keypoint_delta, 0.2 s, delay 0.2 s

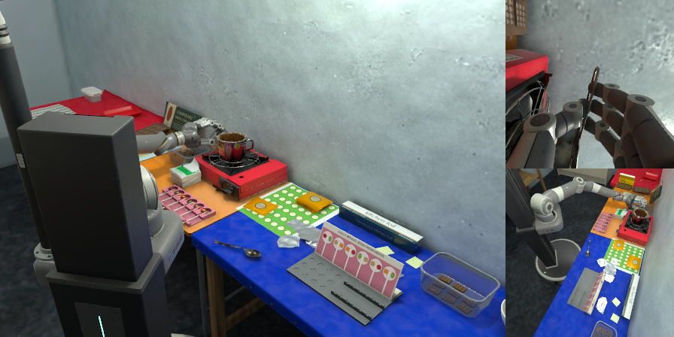R -164 725 1782, 83 0 56, -11 -98 15, 0, tips 0 -10 175, 30 6 178, 0 8 178, -30 -2 175. Base. Camera 917, 0 46 89, 100 1 0

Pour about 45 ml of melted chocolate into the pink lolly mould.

R501502499500493501499493500t500518491i500489496m500487495r500498499 B500500500
